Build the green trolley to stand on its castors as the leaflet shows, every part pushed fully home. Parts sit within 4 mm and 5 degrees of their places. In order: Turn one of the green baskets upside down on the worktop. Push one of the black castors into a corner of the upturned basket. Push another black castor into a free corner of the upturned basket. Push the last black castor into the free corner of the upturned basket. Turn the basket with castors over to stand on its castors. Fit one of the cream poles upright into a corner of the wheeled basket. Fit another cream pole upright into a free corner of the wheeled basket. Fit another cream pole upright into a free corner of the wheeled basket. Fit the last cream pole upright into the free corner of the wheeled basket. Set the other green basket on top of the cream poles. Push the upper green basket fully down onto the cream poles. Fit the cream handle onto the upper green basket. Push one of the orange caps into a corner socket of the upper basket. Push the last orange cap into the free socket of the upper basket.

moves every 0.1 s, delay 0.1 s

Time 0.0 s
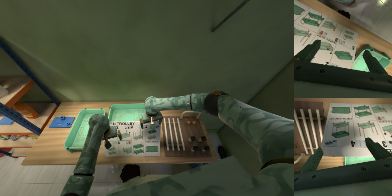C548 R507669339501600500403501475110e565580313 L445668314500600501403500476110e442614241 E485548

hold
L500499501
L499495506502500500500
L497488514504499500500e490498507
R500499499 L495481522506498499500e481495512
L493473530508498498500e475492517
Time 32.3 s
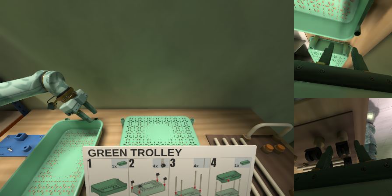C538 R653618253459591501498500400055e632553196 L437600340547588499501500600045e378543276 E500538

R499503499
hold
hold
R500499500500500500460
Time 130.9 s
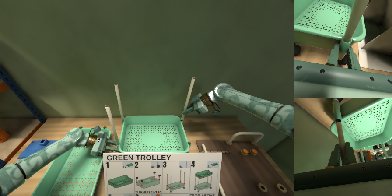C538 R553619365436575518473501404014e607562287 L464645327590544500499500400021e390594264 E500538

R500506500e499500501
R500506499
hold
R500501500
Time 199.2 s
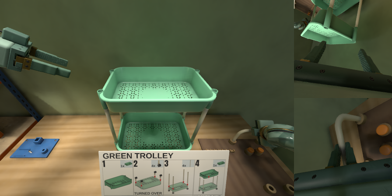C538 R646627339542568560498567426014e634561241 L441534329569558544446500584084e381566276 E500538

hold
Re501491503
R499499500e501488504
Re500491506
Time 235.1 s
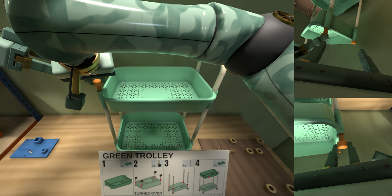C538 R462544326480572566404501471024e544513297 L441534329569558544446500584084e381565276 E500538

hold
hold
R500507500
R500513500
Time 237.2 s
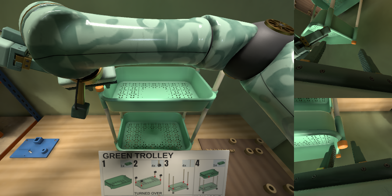C538 R462549326480572566404500471040e545515298 L441534329569558544446500584084e381565276 E500538

hold
R501488497
R502475495500500500530e500488495
R506466491e503483493
R510462489
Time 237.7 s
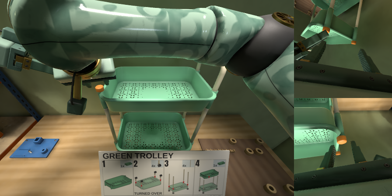C538 R462544325480572566404500471044e545513297 L441534329569558544446500584084e381565276 E500538

R514459487
R517459485
R518459484
R517461485
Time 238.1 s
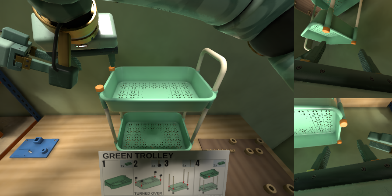C538 R468527319480572566404500471070e549502292 L441534329569558544446500584084e381565276 E500538

R515467487
R512474490e507486490
R506485494
hold
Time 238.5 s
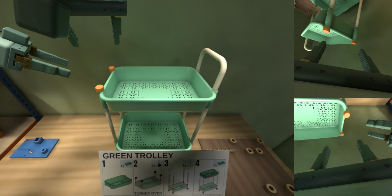C538 R474513314479572566404500471070e554493286 L441534329569558544446500584084e381566276 E500538

hold
hold
hold
hold
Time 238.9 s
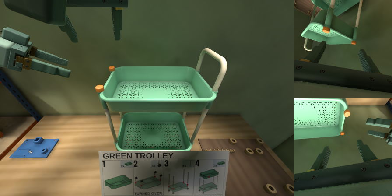C538 R475512313480572566404500471070e554493286 L441535329569558544446500584084e381566276 E500538

hold
hold
hold
hold
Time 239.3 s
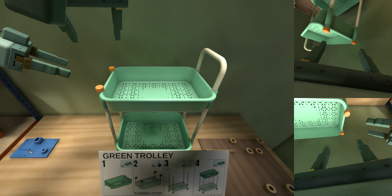C538 R475512313480572566404500471070e554493286 L441534329569558544446500584084e381566276 E500538

hold
hold
hold
hold
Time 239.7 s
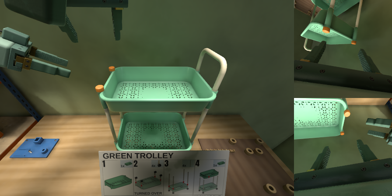C538 R475512313480572566404500471070e554493286 L441534329569558544446500584084e381566276 E500538

done
